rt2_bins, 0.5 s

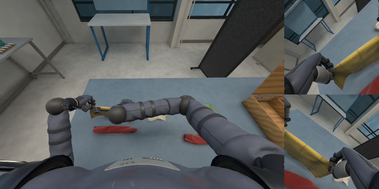R 378 98 182, 0 0 -100, 99 -10 0, 0, tips 16 44 122, 22 58 125, 4 58 125, -13 53 122, -28 55 109. L 414 322 170, 0 1 -100, -99 15 0, 0, tips 16 -44 122, 20 -58 125, 4 -57 124, -12 -54 122, -28 -55 109. Base. Head 0 54. Camera 121 1 715, 58 0 -81, 0 -100 0

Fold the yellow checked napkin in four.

0 128 128 128 128 128 128 255 128 128 128 128 128 128 128 128 128 128 128 128 128 128 128 128 128 128 128 128 128 255 128 128 128 128 128 128 128 128 128 128 128 128 128 128 128 128 128 128 128 128
